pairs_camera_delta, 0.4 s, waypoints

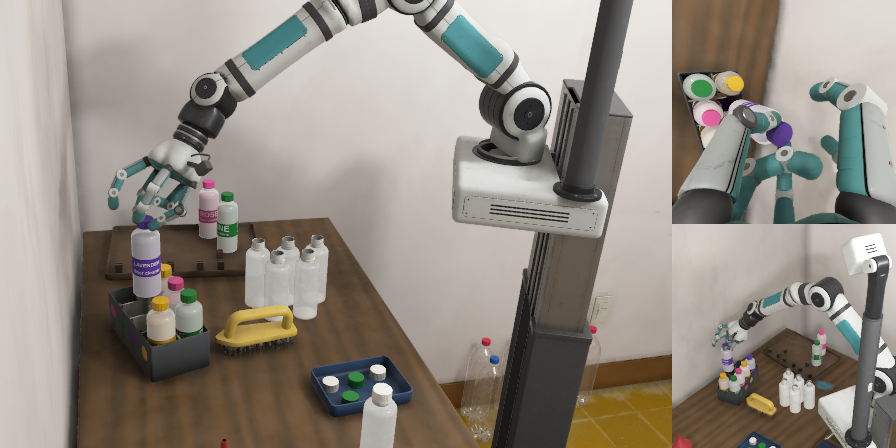R -336 -10 1339, -46 88 -15, -87 -41 26, 49, tips 0 -19 147, 55 -17 147, 34 46 146, -13 18 147, 20 6 93. Base. Camera 854, 6 -91 -41

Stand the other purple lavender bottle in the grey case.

position x=-1 y=+8 z=+5 grip=-14 thumb thumb_x=+0 thumb_y=+9 thumb_z=-5 index index_x=+0 index_y=+0 index_z=+0 middle middle_x=+0 middle_y=+0 middle_z=+0 ring ring_x=+7 ring_y=-13 ring_z=-8 little little_x=+0 little_y=-1 little_z=+0
